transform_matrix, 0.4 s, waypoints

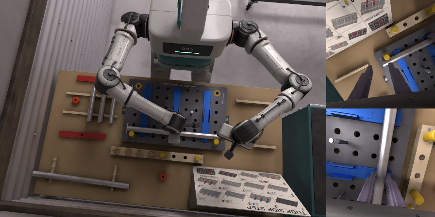R 462 -24 879, 0 0 -100, 100 -1 0, 26. L 499 200 1016, 0 0 -100, -34 -94 0, 43. Base. Camera 649 -53 2110, -24 -3 -97, -8 100 -1
right matrix: 0.014 1.000 -0.003 0.462 1.000 -0.014 0.001 -0.024 0.001 -0.003 -1.000 0.879; gripper: 0.026
left matrix: 0.941 -0.339 0.001 0.499 -0.339 -0.941 0.000 0.200 0.000 -0.001 -1.000 1.016; gripper: 0.043
base: 0.000 0.000 0.000

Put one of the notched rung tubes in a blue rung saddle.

right matrix: 0.017 1.000 0.010 0.464 1.000 -0.016 -0.002 -0.024 -0.002 0.010 -1.000 0.889; gripper: 0.039
left matrix: 0.941 -0.339 0.000 0.499 -0.339 -0.941 0.000 0.200 0.000 0.000 -1.000 1.016
